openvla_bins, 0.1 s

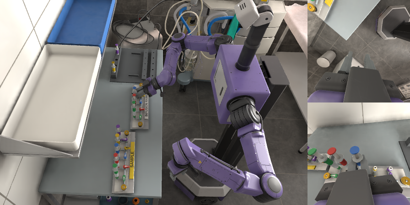R -107 -44 1384, -87 43 26, -19 -77 61, 15. L 101 303 1045, -4 63 78, 86 -38 35, 38. Camera 1159, 4 -63 -78

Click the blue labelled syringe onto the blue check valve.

128 129 129 128 128 128 0 128 128 128 128 128 128 103
